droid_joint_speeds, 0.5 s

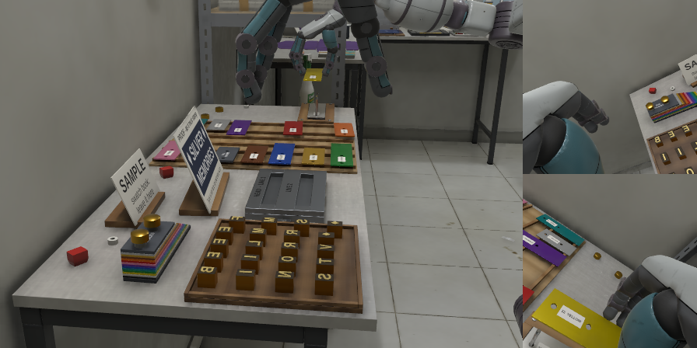R joints 25 69 11 109 64 -67 14, 648 -556 135, 3 1 -100, 100 3 3, 45, tips 21 25 154, 30 90 155, 6 90 155. L joints 61 95 -23 127 72 -70 50, 580 469 292, 0 0 -100, -98 -20 0, 119, tips 22 14 152, 30 -130 154, 6 -130 154. Torso joints 440. Base. Camera 545 1114 415, 14 -93 -34, -99 -15 0

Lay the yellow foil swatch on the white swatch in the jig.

[-0.18, -0.09, 0.11, 0.02, -0.04, 0.08, -0.07, 0.75, 0.000, 0.000, 0.000, 0.000, 0.000, 0.000, 0.000, 0.000, 0.000, 0.00, 0.00, 0.00, 0.00, 0.00, 0.00, 0.00, 0.00, 0.000, 0.000, 0.000, 0.000, 0.000, 0.000, 0.000, 0.000, 0.000, 0.000, 0.000, 0.000, 0.000]
